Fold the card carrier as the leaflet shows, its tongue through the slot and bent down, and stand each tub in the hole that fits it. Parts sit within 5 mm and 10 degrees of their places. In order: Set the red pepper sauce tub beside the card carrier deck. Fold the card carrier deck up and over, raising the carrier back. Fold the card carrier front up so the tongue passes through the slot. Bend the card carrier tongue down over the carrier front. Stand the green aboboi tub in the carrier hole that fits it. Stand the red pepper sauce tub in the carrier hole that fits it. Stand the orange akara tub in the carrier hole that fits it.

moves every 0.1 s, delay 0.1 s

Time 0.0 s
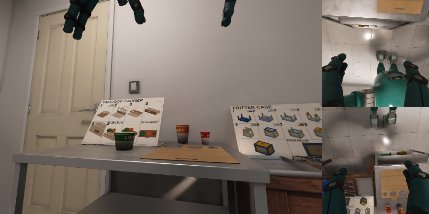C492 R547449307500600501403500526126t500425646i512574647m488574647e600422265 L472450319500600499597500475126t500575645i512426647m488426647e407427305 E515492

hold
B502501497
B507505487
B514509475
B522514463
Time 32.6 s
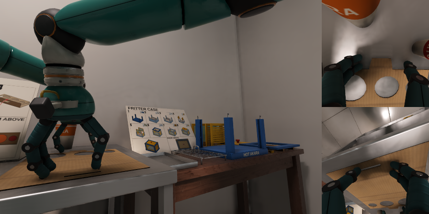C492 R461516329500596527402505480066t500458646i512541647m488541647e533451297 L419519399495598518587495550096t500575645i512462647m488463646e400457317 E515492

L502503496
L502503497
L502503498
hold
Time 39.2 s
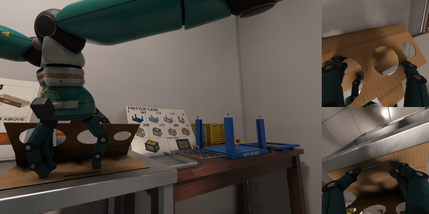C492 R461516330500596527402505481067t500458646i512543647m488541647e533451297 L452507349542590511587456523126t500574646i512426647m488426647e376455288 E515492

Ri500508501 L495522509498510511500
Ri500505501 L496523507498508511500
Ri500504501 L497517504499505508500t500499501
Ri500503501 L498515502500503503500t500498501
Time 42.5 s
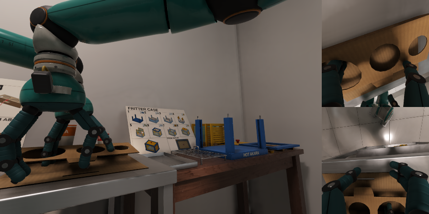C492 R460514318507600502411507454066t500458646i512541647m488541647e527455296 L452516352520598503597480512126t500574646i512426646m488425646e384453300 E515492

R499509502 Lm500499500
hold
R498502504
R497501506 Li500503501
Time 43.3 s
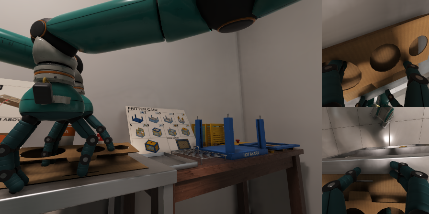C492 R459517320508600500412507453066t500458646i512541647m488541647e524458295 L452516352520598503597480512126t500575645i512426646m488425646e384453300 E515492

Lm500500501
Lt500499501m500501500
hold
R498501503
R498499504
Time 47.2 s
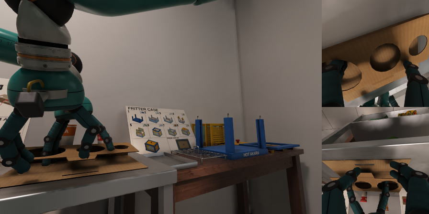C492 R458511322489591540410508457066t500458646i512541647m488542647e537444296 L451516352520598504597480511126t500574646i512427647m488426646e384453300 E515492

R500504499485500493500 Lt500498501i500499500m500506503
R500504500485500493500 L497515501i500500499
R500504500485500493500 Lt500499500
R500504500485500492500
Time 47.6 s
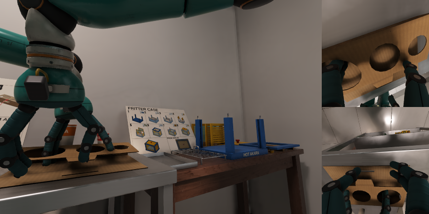C492 R459512320498598521411507455066t500458646i512541647m488542647e534448296 L451516352520598504597480511126t500574647i512427647m488427647e384453300 E515492

R501505500486500493500 Lt500500499m500505502
R500507500489499495500 Li500499500
R500511500493499496500
R499512501496500498500 Lt500499501m500504502
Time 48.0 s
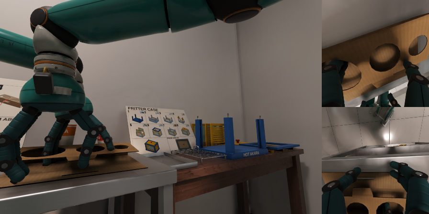C492 R460514319506600502412507453066t500458646i512541647m488542647e527454295 L451516352520598503597480511126t500574645i512426647m488427647e384453300 E515492

R499510501e498502500
R499507502 Lt500498501
R499503503 Lt500498501
R498503505 Lm500504502
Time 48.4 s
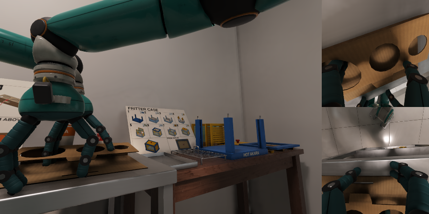C492 R460518319507600500412506453066t500458646i512541647m488541646e525456295 L451516352520598503597480511126t500574646i512426647m488427647e384453300 E515492

R497503507
R496503507
R496503507
R497503506 Lm500503502
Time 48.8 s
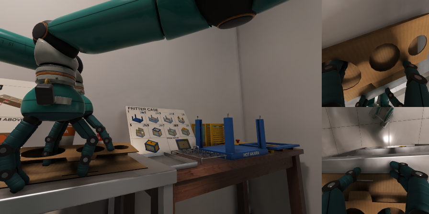C492 R459518321507600500412506453066t500458646i512541647m488541646e524457295 L451516352520598503597480511126t500573646i512426647m488427647e384453300 E515492

hold
R498503505501501499500 Lm500503501
hold
Lt500500499
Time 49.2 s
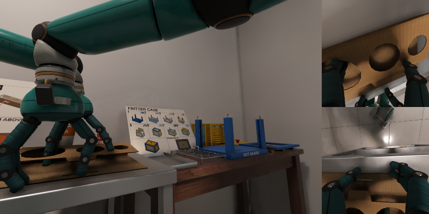C492 R458518321507600500412506452065t500458646i512541647m488540646e523457294 L451516352520598503597480511126t500573646i512426647m488426647e384453300 E515492

R498502505 Lt500500499
R498502506
R498501507 Lt500500501
R497501507m500502501 Lt500499501
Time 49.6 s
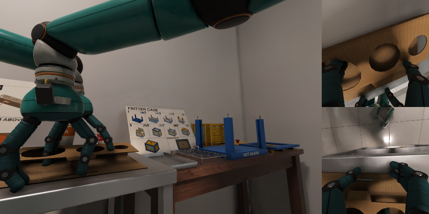C492 R458517321508600500413506452066t500458646i512541647m488541646e523457294 L451516352520598503597480510126t500574645i512426647m488426647e384453300 E515492

R497501506m500501501
Lt500498501
hold
hold
R498501505502502501500 Li500501500
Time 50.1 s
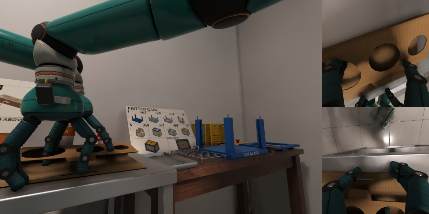C492 R458517321508600500413507452066t500458646i512541647m488541647e522457294 L451516352520598503597480510126t500573646i512425646m488425646e384453300 E515492

R499500505504502501500 Lt500499500
R499500505504502502500 Lm500505502
R499499504504502502500 Lt500500501
Rm500500499 Lt500500501
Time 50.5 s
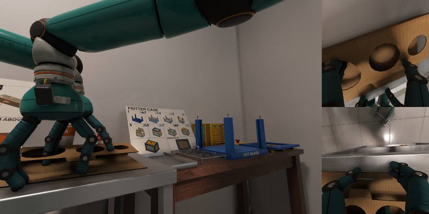C492 R458517321506600504412507452066t500458646i512541647m488542647e525456295 L451516352520598503597480510126t500573646i512426646m488425646e384453300 E515492

R498500505m500499499 Lt500499500i500501501
Lt500500499
Lt500501499m500505503
hold
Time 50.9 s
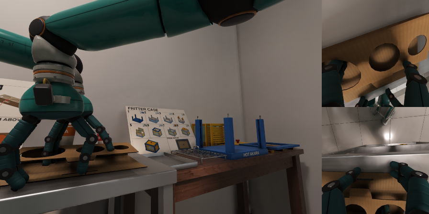C492 R458517321506600504412507452066t500458646i512541647m488542647e525456295 L451516352520598503597480510126t500574646i512426647m488425646e384453300 E515492

Li500502501
Lt500501499
R498500505504502502500m500498500
R499500504506502503500 Lt500501500m500505502
R499499504507502504500
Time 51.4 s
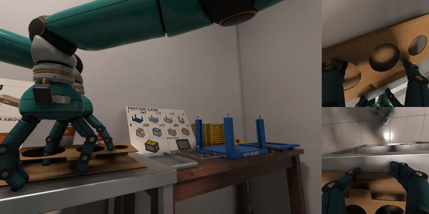C492 R458517321504600507412507452066t500458646i512541647m488541647e527454296 L451516352520598503597480510126t500575645i512426647m488426647e384453300 E515492

R499499504507502504500 Lt500499501i500501500
hold
R499500505502501501500 Lm500505501
Li500501500
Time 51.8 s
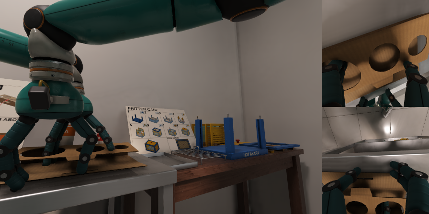C492 R458517321501599513412507453066t500458646i512541647m488541647e529453296 L451516352520598503597480510126t500575646i512426647m488426647e384453300 E515492

hold
R499500505502502501500 Lm500506502
R499500505504502502500m500498499
R499499504507502504500
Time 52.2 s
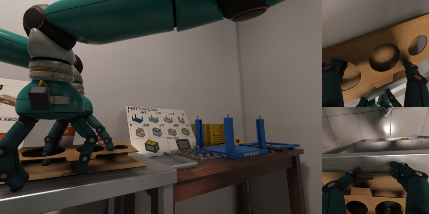C492 R458517321500599515412507453066t500458646i512541647m488541647e531452297 L451516352520598503597480510126t500575646i512426646m488426646e384453300 E515492

R499499504509502505500
R500499504509501505500m500498500e511488500 Li500501501m500506503
R500500504506501503500 Lt500500499
R499500505
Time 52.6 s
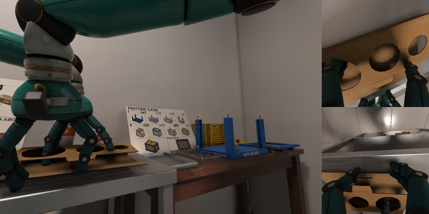C492 R459516320494596526412507454066t500458646i512541647m488542646e534448297 L451516352520598503597480510126t500575646i512426646m488426646e384453300 E515492

hold
Lt500500501m500507503
R499500505501502501500m500497501 Lt500499501
R499500505504502502500i500500499 Lt500498501
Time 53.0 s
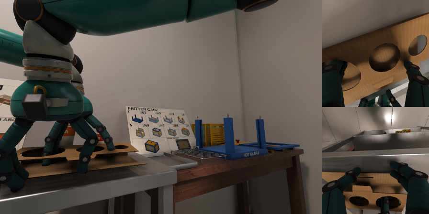C492 R458517320494596527412507454066t500458646i512541647m488542646e535448297 L451516352520598503597480510126t500576645i512426647m488426646e384453300 E515492

R499500504507502504500 Lt500498501
R499500504511502506500 Lt500498501
R500499504513502507500m500497500 Lt500498501
R500497505514502507500i500501501
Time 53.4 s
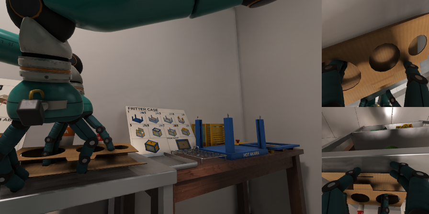C492 R459517320490593535411507455066t500458646i512541646m488541647e537446297 L451516352520598503597480510126t500575646i512426647m488426646e384453300 E515492

R499494506513502506500
R497491507509502504500e503499500
R496490508e502504502
R496491509502502501500i500499500e501502501
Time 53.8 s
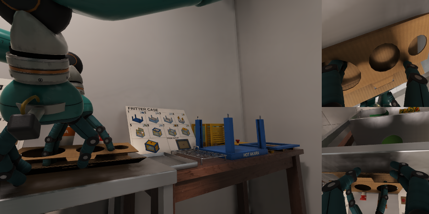C492 R458514321483584551410508457066t500458646i512542647m488541647e539443296 L451516352520598503597480510126t500575646i512426647m488426646e384453300 E515492

R496492508 Lm500507503
R497496506
hold
Rm500499500
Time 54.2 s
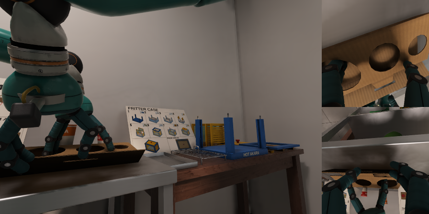C492 R457511322483584552410508457066t500458646i512541647m488540647e539443296 L451516352520598503597480510126t500575646i512426647m488426647e384453300 E515492

Li500501500m500508503
hold
R498499505
R498497506 Li500500501
R497496507m500500499 L498514499i500500501
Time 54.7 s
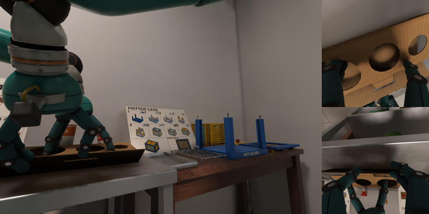C492 R457510323483584552410508457066t500458646i512541647m488540647e539443296 L451516352520598503597480510126t500575646i512426647m488426647e384453300 E515492

R497496507 L497514499500500494500i500501500
R497497507 L497513499500500493500i500500499
R496497507 L497513499499500493500
R496497507m500500501 L497513499499500493500
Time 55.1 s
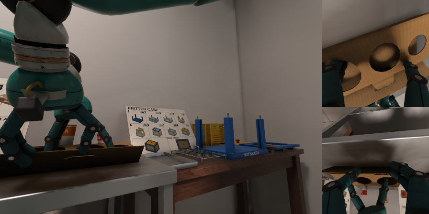C492 R456509324483584552410508458066t500458646i512541647m488540646e538443296 L451515352522597503597478510126t500575646i512427646m488426647e384453299 E515492

R497497507 L497513499500500493500t500499500
R497497507 L497513499500500492500
R496498507501501499500 L497513499i500499500
R496499507 L497513499500500493500
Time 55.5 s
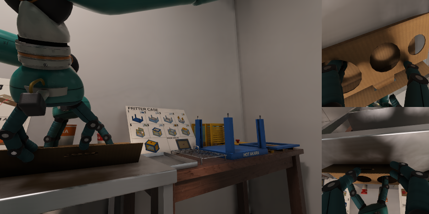C492 R456507326483583553410509458066t500458646i512541647m488540646e538443296 L451515352525597503596475509126t500575645i512426646m488426647e383453298 E515492

R496499507500501500500 L497513499500500492500t500498501m500508503
R496499508m500501501 L497513499500499492500
R496499508 L497513500500498492500t500498501
R495500510m500502501 L498513501500497493500t500498501
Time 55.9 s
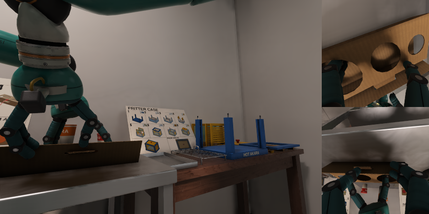C492 R454506328483583553410509458066t500458646i512541647m488540647e537443296 L450514352527596504596472510126t500574646i512426646m488426647e382454297 E515492

R495501510 L498514501500495494500t500499501
R496501508 L499515501500496496500t500501500
L500516500499498497500
L500516499499501497500
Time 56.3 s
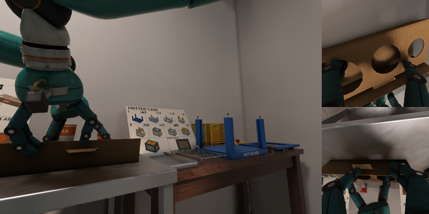C492 R453506330484583553410509458066t500458646i512541647m488541647e536444296 L450515353526596505595474514126t500574646i512426646m488426647e382454297 E515492

L500515497500503496500
L500515497500504496500
Rm500502500 L499515496499504496500t500499500
L499515496500504495500i500501501
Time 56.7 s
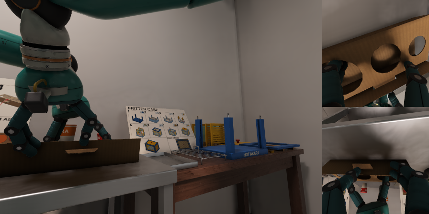C492 R453506330484583553410509458066t500458646i512541647m488541647e536444296 L451515352525597503596475510126t500576645i512425646m488427647e383453298 E515492

L499514496500504494500
L498513497500503492500i500502501
L497512498500502491500m500506503
hold
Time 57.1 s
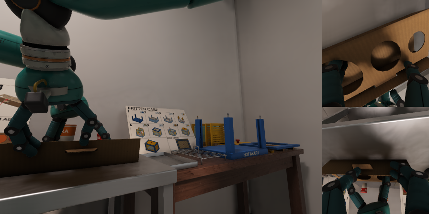C492 R453506330484583553410509458066t500458646i512541647m488541647e536444296 L450514351528596503596472505126t500575645i512426647m488427647e382454297 E515492

Li500502500m500506502
R499501502
Lm500505501
Lm500504502
R497501505m500501499 Li500499500m500504502
R496502507 Lt500501500
